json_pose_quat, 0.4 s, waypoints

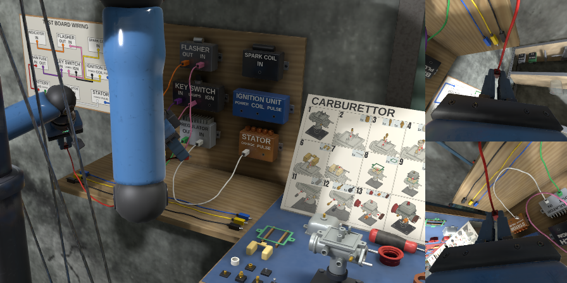R 369 -136 178, 55 -25 -80, 59 79 15, 12. L 367 251 129, 47 45 -76, -80 58 -14, 12. Base. Camera -676 -776 677, 83 44 -36, 47 -88 2
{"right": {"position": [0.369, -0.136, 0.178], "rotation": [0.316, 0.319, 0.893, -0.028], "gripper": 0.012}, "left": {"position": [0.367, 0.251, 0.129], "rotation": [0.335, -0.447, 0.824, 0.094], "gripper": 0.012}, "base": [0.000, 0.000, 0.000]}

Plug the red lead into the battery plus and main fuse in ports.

{"right": {"position": [0.382, -0.050, 0.204], "rotation": [0.306, 0.200, 0.929, 0.059], "gripper": 0.000}, "left": {"position": [0.375, 0.248, 0.133], "rotation": [0.356, -0.400, 0.844, 0.037], "gripper": 0.000}}
